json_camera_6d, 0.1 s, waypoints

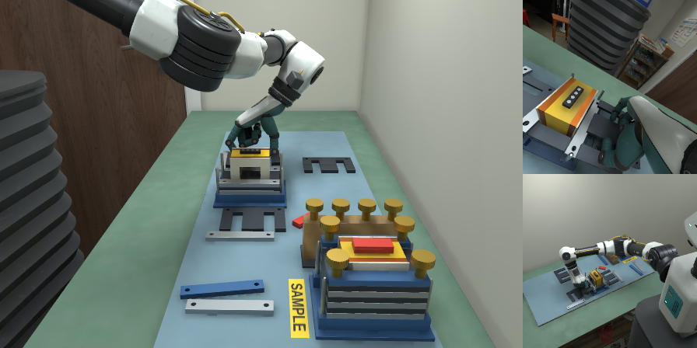R -17 -33 904, 1 97 25, -100 -1 6, 19, tips 17 24 107, 19 71 109, 7 45 63, -10 43 56, -22 42 51. Base. Camera 398, -1 -91 -41
{"arm": {"position": [-0.017, -0.033, 0.904], "rotation": [-0.065, 0.248, -0.967, -0.998, -0.011, 0.064], "gripper": 0.019, "thumb": [0.017, 0.024, 0.107], "index": [0.019, 0.071, 0.109], "middle": [0.007, 0.045, 0.063], "ring": [-0.010, 0.043, 0.056], "little": [-0.022, 0.042, 0.051]}, "base": [0.000, 0.000, 0.000]}

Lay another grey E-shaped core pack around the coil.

{"arm": {"position": [-0.016, -0.033, 0.903], "rotation": [-0.065, 0.248, -0.967, -0.998, -0.010, 0.064], "gripper": 0.005, "thumb": [0.019, 0.043, 0.099], "index": [0.020, 0.053, 0.100], "middle": [0.007, 0.045, 0.064], "ring": [-0.010, 0.043, 0.056], "little": [-0.022, 0.042, 0.051]}, "base": [0.000, 0.000, 0.001]}
